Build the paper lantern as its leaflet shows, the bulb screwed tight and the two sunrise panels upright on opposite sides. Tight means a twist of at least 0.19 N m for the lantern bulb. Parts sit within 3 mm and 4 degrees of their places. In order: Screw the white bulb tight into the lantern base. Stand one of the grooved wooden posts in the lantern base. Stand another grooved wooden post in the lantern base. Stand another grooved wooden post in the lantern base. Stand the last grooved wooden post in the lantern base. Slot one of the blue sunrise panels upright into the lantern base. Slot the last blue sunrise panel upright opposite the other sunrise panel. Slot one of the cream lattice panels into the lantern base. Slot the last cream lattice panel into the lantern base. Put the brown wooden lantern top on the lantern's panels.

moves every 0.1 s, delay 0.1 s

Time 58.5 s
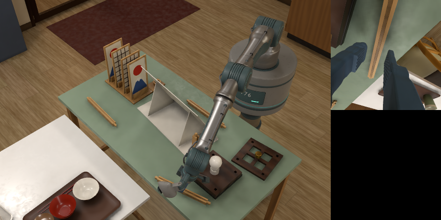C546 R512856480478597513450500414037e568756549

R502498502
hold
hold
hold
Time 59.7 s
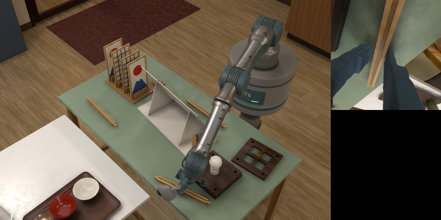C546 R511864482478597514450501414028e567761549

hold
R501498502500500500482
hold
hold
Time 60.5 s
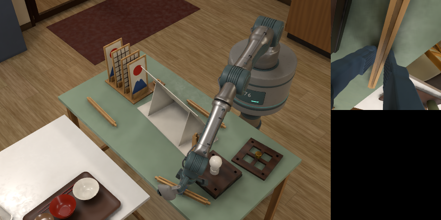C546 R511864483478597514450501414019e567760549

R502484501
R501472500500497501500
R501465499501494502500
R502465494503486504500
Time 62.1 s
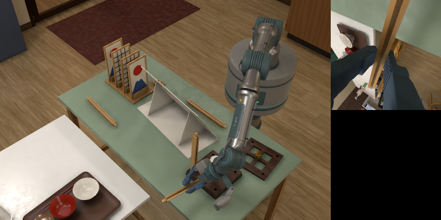C546 R520837466439579499558543430019e585736545

R515493494514475507500
R516493495514475507500
R518493496514475507500
R520494498515475507500
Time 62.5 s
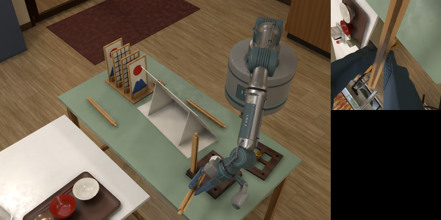C546 R526835463434575492571559462019e589733545

R520494499515475508500
R520494501516476508500
R520494503516476508500
R520494506516477508500
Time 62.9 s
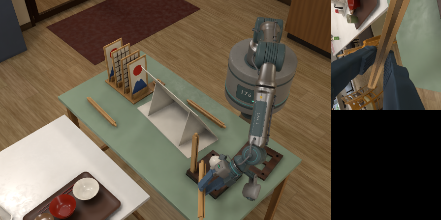C546 R534833462430570483570571505019e595727545

R519494508516477509500
R517494510517477509500
R516494511517478510500
R513493514517479511500
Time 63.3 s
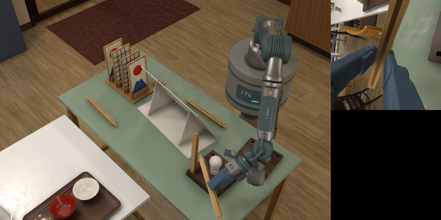C546 R542831465429565475551573545019e600720547

R511493515517479512500
R509493517517479512500
R506492518517479513500
R503492518516480515500
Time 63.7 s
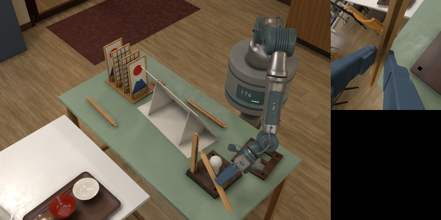C546 R547829471427560467519564575019e603714550

R501492518516480516500
R500491517515481517500
R498490517514482518500
R497490514513482520500
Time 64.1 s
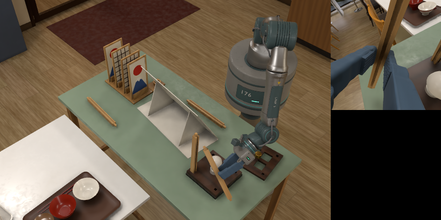C546 R548825478425551458481544588019e603709553

R497490512513482521500
R498491509511483521500
R499492507509484520500
R501495505507487518500
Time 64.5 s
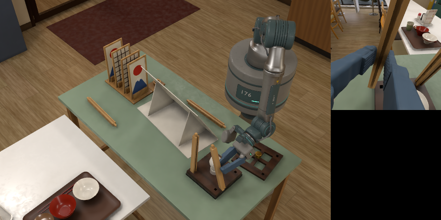C546 R547822483425538445448517584019e602709553

R502499503505489515500
R502504502502493510500
R501507502501496505500
R500504501500498502500
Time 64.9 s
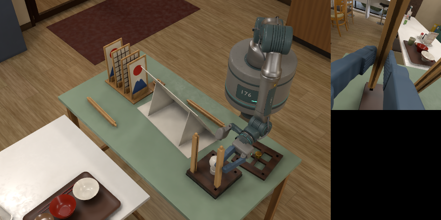C546 R548823483427528437435501576019e600713551

R500500501500499501500
hold
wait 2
R499499501
R498499501
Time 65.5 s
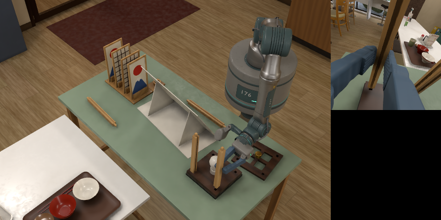C546 R548823483428527436434500575019e599714550

hold
hold
hold
R500500501
R500502501
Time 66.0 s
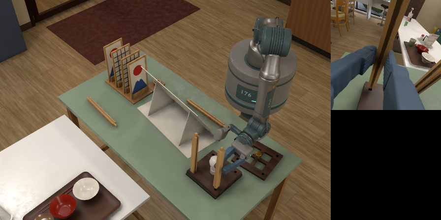C546 R547824483428527436434500575019e599714550

R500504501
R500504501
R500504501
R500504501
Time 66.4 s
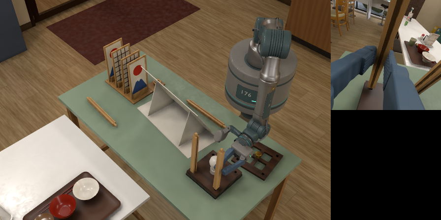C546 R547826483428527436434500575019e599716550

R499504502
R499504502
R500504501
R500504501
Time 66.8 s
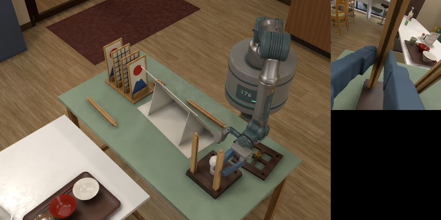C546 R547828483428527436434500575019e598718549

R500503501
R500503501
R500504501
hold
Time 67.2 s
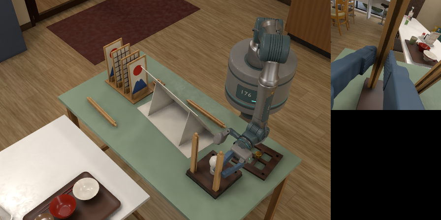C546 R547830483428527436434500575019e598720548

hold
R500499501
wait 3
R500499501500500500518
hold
hold
